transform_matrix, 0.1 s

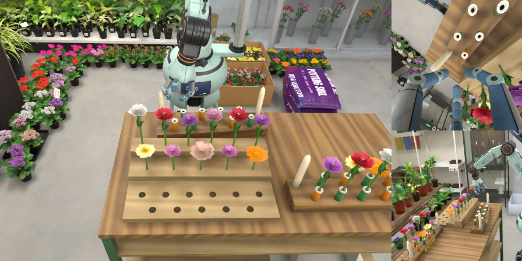R 435 -90 216, -12 -25 -96, 98 12 -16, 35, tips 0 -25 146, 22 13 146, -22 13 146. Base. Camera 1262 -60 820, -73 4 -69, 3 100 3
matrix: -0.156 0.980 -0.124 0.435 0.960 0.121 -0.252 -0.090 -0.232 -0.159 -0.960 0.216; gripper: 0.035; thumb: 0.000 -0.025 0.146; index: 0.022 0.013 0.146; middle: -0.022 0.013 0.146
base: 0.000 0.000 0.000

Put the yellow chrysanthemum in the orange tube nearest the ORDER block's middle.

matrix: -0.016 0.996 -0.093 0.455 0.983 -0.001 -0.184 -0.100 -0.183 -0.095 -0.979 0.243; thumb: 0.000 -0.026 0.146
